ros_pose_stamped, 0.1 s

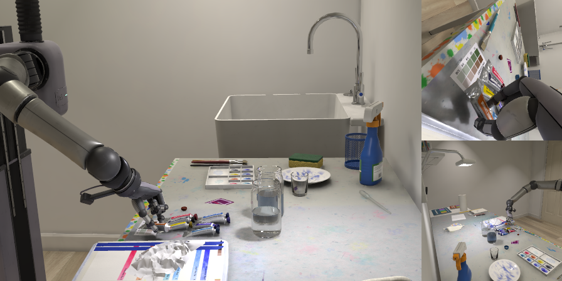R 493 -413 793, 41 -12 -91, 27 96 0, 10, tips 13 23 104, 13 54 105, 6 37 55, -8 35 49. Camera 780 -1536 1265, -14 96 -24, 99 13 -4
pose: {position: {x: 0.4933, y: -0.4133, z: 0.7934}, orientation: {x: 0.133, y: 0.967, z: -0.030, w: 0.215}}
gripper: {position: 0.0102}
thumb: {thumb_x: 0.0125, thumb_y: 0.0229, thumb_z: 0.1041}
index: {index_x: 0.0126, index_y: 0.0540, index_z: 0.1053}
middle: {middle_x: 0.0055, middle_y: 0.0374, middle_z: 0.0549}
ring: {ring_x: -0.0083, ring_y: 0.0354, ring_z: 0.0486}

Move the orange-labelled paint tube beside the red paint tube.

pose: {position: {x: 0.4999, y: -0.4016, z: 0.8122}, orientation: {x: 0.195, y: 0.953, z: -0.063, w: 0.222}}
gripper: {position: 0.0000}
thumb: {thumb_x: 0.0126, thumb_y: 0.0273, thumb_z: 0.1030}
index: {index_x: 0.0127, index_y: 0.0498, index_z: 0.1042}
middle: {middle_x: 0.0055, middle_y: 0.0370, middle_z: 0.0560}
ring: {ring_x: -0.0083, ring_y: 0.0348, ring_z: 0.0496}
